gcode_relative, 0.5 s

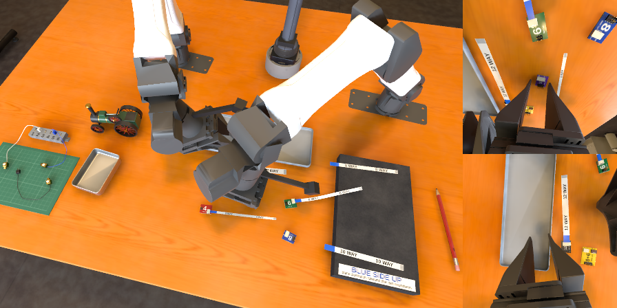R 307 -59 41, -17 47 -87, 94 34 0, 31. L 423 29 16, -2 -16 -99, 100 -2 -2, 32. Camera 651 56 620, -46 -15 -87, -30 95 -1

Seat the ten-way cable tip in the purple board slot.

T2 G91 G1 X2.4 Y0.2 Z-2.9 A-0.3 B-0.7 C0.6 S24.8
